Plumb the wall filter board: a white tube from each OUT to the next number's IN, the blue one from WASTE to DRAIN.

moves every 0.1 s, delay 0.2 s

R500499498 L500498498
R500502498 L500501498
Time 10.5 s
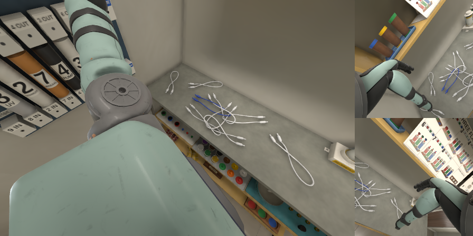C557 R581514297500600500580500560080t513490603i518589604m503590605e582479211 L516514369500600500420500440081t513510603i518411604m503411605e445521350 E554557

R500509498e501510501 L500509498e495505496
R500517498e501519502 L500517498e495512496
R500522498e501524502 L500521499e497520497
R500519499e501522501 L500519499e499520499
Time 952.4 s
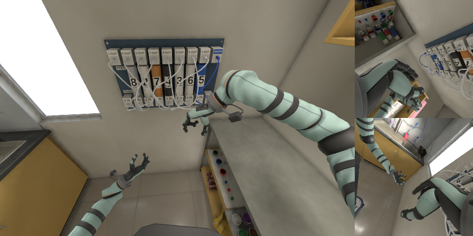C539 R517576325498600493403500526032t512508604i513569605m506537562e604556297 L458623329524413544417458463026t513480604i518441605m503442605e414625233 E504538

hold
hold
hold
hold
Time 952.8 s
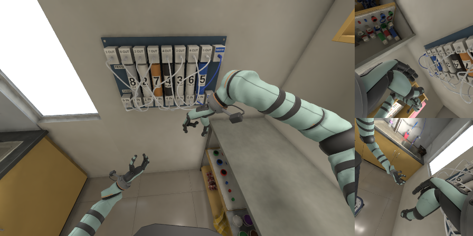C539 R517576322498600492403500526032t512508604i513569605m506537562e604556294 L458623327524413544417458463026t513480604i518441605m503442605e415625229 E504538

hold
hold
hold
hold
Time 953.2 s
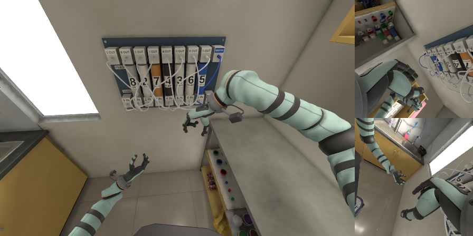C539 R517576323498600492403500526032t512508604i513569605m506537562e604556294 L458623327524414544417458463026t513480604i518441605m503442605e415625230 E504538

hold
hold
hold
hold
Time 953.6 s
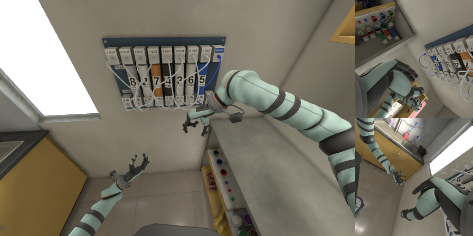C539 R517576323498600493403500526032t512508604i513569605m506537562e604556295 L458623327524413544417458463026t513480604i518441605m503442605e414625230 E504538

hold
hold
hold
hold
hold
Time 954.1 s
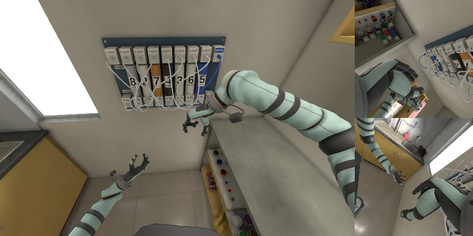C539 R517576323498600492403500526032t512508604i513569605m506537562e604556294 L458623327524414544417458463026t513480604i518441605m503442605e415625230 E504538

hold
hold
hold
hold
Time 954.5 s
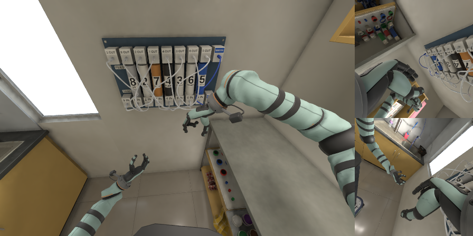C539 R517576323498600492403500526032t512508604i513569605m506537562e604556294 L458623327524413544417458463026t513480604i518441605m503442605e415625230 E504538

done
